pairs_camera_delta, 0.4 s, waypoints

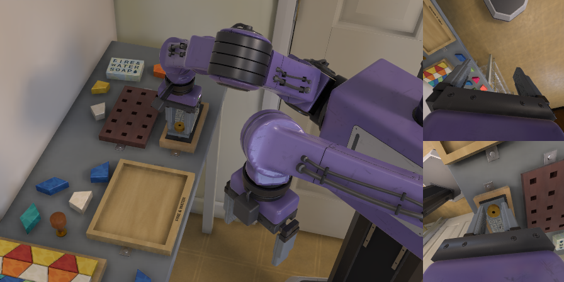R -79 -41 1310, -5 70 71, -94 -27 20, 36. L 70 148 833, -5 70 71, 68 55 -49, 94. Camera 973, 5 -70 -71

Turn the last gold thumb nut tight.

R: position x=+0 y=+0 z=+1 rotation rx=+2.9 ry=-41.4 rz=-42.0 | L: position x=+0 y=+0 z=+0 rotation rx=+0.0 ry=+0.0 rz=-0.1
